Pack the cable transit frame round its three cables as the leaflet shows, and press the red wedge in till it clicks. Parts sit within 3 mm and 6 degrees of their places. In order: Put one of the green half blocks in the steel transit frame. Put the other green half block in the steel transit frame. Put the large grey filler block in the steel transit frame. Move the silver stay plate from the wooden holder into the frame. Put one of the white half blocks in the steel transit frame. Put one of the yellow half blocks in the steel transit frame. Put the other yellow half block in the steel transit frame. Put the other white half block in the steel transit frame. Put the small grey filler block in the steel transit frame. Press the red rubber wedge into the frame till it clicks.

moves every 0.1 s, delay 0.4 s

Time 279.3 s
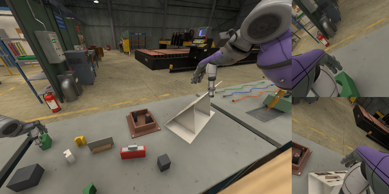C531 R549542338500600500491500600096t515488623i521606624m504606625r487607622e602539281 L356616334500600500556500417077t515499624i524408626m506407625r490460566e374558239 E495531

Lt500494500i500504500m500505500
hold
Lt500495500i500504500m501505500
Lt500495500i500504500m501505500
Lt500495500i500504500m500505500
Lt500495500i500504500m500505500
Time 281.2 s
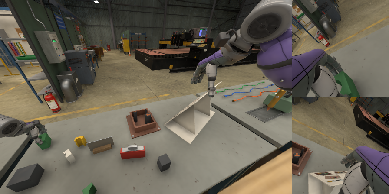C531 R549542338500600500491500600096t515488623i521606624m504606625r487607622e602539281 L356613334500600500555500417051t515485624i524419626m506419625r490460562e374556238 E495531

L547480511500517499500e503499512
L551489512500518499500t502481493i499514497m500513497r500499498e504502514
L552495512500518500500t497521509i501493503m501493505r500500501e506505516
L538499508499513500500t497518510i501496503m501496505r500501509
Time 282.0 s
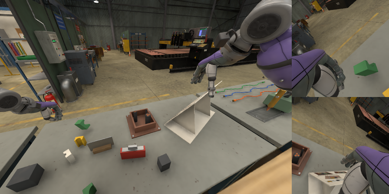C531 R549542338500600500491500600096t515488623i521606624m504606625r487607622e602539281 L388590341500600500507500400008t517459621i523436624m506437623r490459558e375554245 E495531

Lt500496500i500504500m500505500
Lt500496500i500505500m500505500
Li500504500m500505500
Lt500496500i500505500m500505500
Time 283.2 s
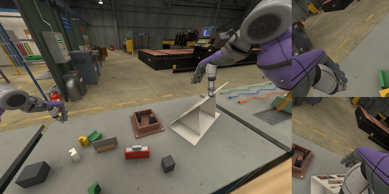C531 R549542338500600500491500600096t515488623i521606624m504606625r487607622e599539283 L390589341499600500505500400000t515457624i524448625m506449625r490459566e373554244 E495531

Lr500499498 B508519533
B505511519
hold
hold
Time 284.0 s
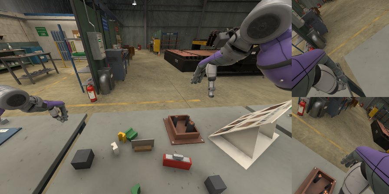C531 R549542338500600500491500600096t515488623i521606624m504606625r487607622e602539280 L390590342500600500505500400000t515456624i524447626m506449625r490459560e376554245 E495531

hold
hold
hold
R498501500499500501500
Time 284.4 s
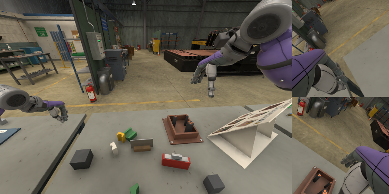C531 R549542338500600500491500600096t515488623i521606624m504606625r487607622e602539281 L390590341500600500505500400000t515456624i524447626m506449625r490459560e376554245 E495531

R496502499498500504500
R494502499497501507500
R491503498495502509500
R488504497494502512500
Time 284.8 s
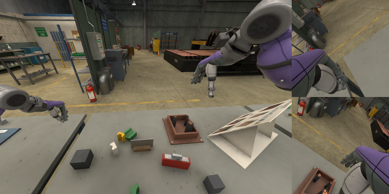C531 R549542338500600500491500600096t515488623i521606624m504606625r487607622e602539281 L390590342500600500505500400000t515456624i524447626m506449625r490459560e375554245 E495531

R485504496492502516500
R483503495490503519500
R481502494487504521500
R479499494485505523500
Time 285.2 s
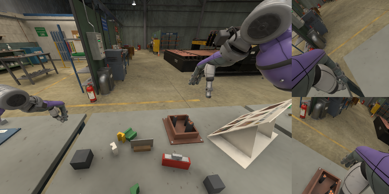C531 R545543337489599494493505600096t515488623i521606624m504606625r487607622e601541281 L390590342500600500505500400000t515456624i524447626m506449625r490459560e375554245 E495531

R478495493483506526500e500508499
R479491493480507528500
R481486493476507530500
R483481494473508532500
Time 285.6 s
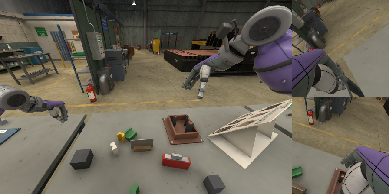C531 R536544334459589479494520598096t515488623i521606624m504606625r487607622e601545282 L390590342500600500505500400000t515456624i524447626m506449625r490459560e375554245 E495531

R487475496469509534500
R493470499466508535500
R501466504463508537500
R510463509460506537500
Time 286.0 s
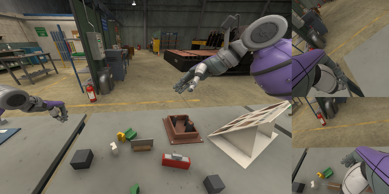C531 R526538330424553461489548587096t515488623i521606624m504606625r487607622e601550281 L390589341500600500505500400000t515456624i524447626m506449625r490459560e375554245 E495531

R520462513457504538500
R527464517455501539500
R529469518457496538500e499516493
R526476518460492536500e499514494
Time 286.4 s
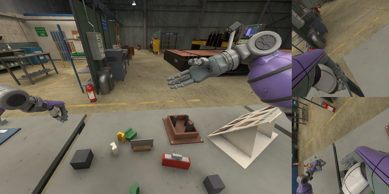C531 R523521331409484462464575555096t515488623i521606624m504606625r487607622e600557279 L390589341500600500505500400000t515456624i524447626m506449625r490459560e375554245 E495531

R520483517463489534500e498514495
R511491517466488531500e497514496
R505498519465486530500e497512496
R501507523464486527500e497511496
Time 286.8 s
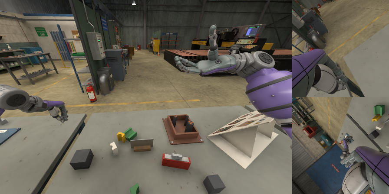C531 R536504339437422494422563505096t515488623i521606624m504606625r487607622e600564277 L390590342500600500505500400000t515456624i524447626m506449625r490459560e375554245 E495531

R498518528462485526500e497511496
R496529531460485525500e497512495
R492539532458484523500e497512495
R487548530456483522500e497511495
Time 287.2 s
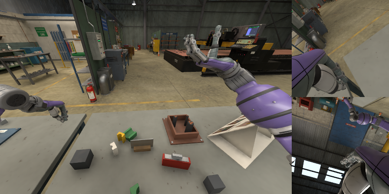C531 R542500349475409533407513466096t515488623i521606624m504606625r487607622e599569275 L390589342500600500505500400000t515456624i524447626m506449625r490459560e375554245 E495531

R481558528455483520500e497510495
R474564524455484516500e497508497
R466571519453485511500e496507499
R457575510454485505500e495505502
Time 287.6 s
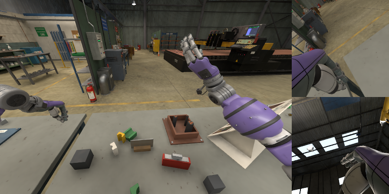C531 R540515365490440579423454456096t515488623i521606624m504606625r487607622e597574273 L390590341500600499505500400000t515456624i524447626m506449625r490459560e375554245 E495531

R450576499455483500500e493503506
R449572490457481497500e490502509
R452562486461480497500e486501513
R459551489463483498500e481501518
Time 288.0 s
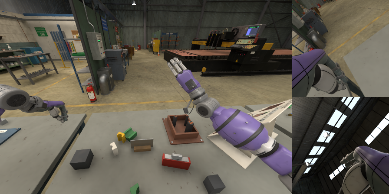C531 R527547375476501597444418487096t515488623i521606624m504606625r487607622e595577272 L390590341500600499505500400000t515456624i524447626m506449625r490459560e375554245 E495531

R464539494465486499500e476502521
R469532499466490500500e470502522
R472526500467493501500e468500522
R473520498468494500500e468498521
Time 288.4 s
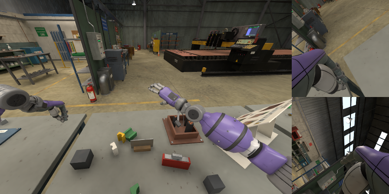C531 R505579370453556568440423522096t515488623i521606624m504606625r487607622e589579278 L390590342500600500505500400000t515456624i524447626m506449625r490459560e375554246 E495531

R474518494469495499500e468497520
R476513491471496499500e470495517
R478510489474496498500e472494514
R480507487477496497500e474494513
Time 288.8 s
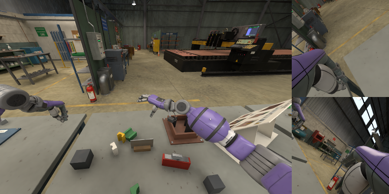C531 R491593367445580525436441548096t515488623i521606624m504606625r487607622e575579287 L390590342500600500505500400000t515456624i524447626m506449625r490459560e375554245 E495531

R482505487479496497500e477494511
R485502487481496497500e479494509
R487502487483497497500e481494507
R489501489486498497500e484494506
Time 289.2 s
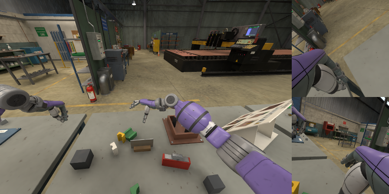C531 R480599361447583485430467564096t515488623i521606624m504606625r487607622e562577294 L390590342500600500505500400000t515456624i524447626m506449625r490459560e375554245 E495531

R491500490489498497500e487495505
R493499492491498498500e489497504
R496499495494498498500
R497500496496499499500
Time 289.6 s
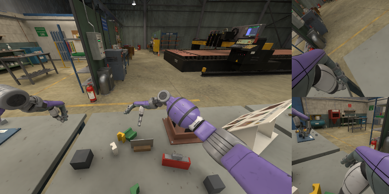C531 R474600354452578460426488566096t515488623i521606624m504606625r487607622e554574297 L390590342500600500505500400000t515456624i524447626m506449625r490459560e375554245 E495531

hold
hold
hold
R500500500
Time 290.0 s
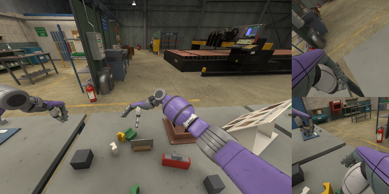C531 R471600351456574449424499565096t515488623i521606624m504606625r487607622e551573298 L390590342500600499505500400000t515456624i524447626m506449625r490459560e375554245 E495531

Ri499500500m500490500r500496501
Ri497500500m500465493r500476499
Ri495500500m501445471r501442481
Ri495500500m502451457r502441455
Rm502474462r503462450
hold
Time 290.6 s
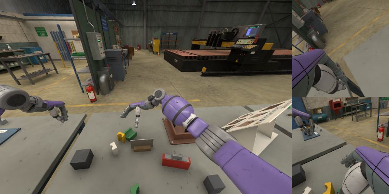C531 R471600350455573449424500565096t515488623i521606624m504600625r488604622e551573298 L390590342500600500505500400000t515456624i524447626m506449625r490459560e375554245 E495531

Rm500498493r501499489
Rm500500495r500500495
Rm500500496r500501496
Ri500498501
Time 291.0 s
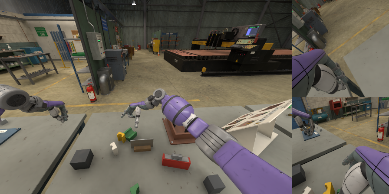C531 R471600350455573449424500565072t515488623i515605624m506544582r490540575e551573298 L390590342500600500505500400000t515456624i524447626m506449625r490459560e375554245 E495531

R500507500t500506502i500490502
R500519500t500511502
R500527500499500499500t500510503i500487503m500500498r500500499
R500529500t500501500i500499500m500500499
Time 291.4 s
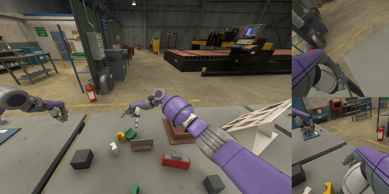C531 R471600350455573449424500565072t515488623i515605624m506544575r490540567e551573298 L390590342500600500505500400000t515456624i524447626m506449625r490459560e375554245 E495531

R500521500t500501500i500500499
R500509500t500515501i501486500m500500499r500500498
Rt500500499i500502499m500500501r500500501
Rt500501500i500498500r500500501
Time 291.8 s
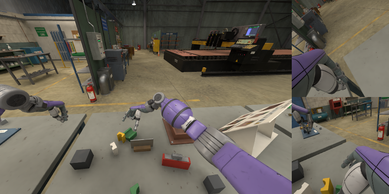C531 R471608350456573448424501565056t515497625i515593627m506544574r490540566e548576297 L390590341500600500505500400000t515456624i524447626m506449625r490459560e375554245 E495531

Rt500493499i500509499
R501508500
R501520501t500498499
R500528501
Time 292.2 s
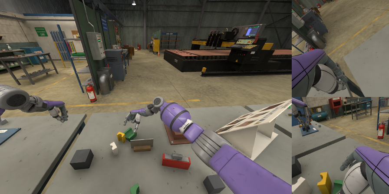C531 R471612350456573448424501565049t515503626i515589626m506544574r490540565e547577296 L390590342500600500505500400000t515456624i524447626m506449625r490459560e375554245 E495531

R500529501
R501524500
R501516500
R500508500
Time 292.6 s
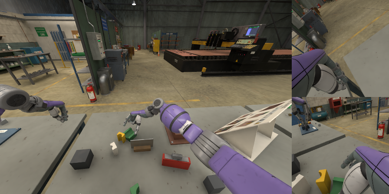C531 R471618351456573448424501565056t515498625i516595626m506544574r490540566e544578296 L390590342500600500505500400000t515456624i524447626m506449625r490459560e375554245 E495531

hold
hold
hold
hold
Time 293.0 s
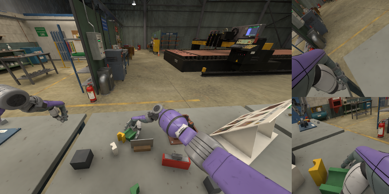C531 R472626351455573449424500565056t515498624i516595626m506543574r490540566e541579296 L390589342500600500505500400000t515456624i524447626m506449625r490459560e375554246 E495531

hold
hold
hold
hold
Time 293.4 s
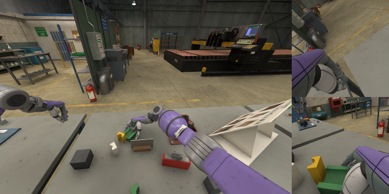C531 R472627351456573448424501565056t515498624i516595626m506544574r490540566e541579295 L390590342500600500505500400000t515456624i524447626m506449625r490459560e375554245 E495531

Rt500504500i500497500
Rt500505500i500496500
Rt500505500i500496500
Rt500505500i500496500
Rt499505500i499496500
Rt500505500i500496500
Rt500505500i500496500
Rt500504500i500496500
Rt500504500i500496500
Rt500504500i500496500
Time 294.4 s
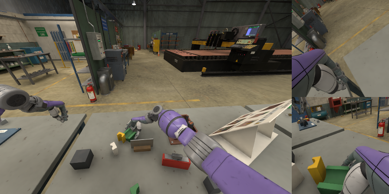C531 R472627351456573448424501565044t515506624i515588626m506544574r490540566e541579295 L390590342500600500505500400000t515456624i524447626m506449625r490459560e375554245 E495531

Rt500504500i500501500
Rt501500500i500499500
Rt501511499i501487499m500500498r500500498
Rt501522497i502476497m500500497r500500497
R501498501502500499500t501529495i502471495m500500497
R504493503508500493500i502473495m500500497r500500497
R507488505514500487500t502531493i503471493m500500497r500500497
R508487505517500486500m500500497
